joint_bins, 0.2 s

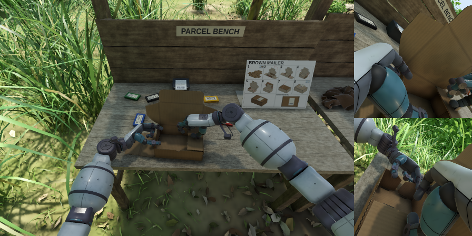R joints 38 33 -40 89 91 -55 -58, 650 -51 98, 9 36 -93, 22 90 37, 16, tips 24 33 133, 26 84 136, 9 55 93. L joints 17 14 -5 81 96 -53 -2, 658 95 80, -5 -98 -19, -100 5 -1, 48, tips 23 -11 153, 22 -105 155, 9 -54 93. Torso joints 564. Base. Head 0 46. Camera 110 0 766, 70 0 -72, 0 -100 0

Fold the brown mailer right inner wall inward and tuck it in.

126 133 134 131 136 125 124 34 128 128 129 128 128 128 128 128 128 128 128 128 128 128 128 128 115 127 128 128 128 128 128 128 128 128 128 128 128 128 128 128
